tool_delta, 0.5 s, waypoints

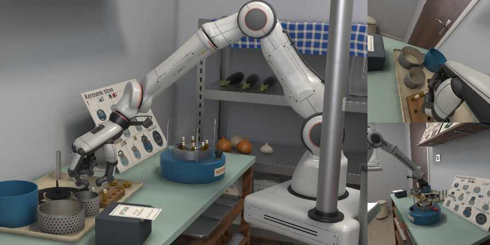R -249 549 1635, -5 100 -4, -88 -6 -47, 6, tips 25 47 154, 25 87 156, 9 62 105, -14 57 94, -30 56 85. Base. Camera 607, 0 21 98, 100 -2 0

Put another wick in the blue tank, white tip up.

R500500519500499501501t500500500i500500500m500499500r500500500l500500500 B500500500
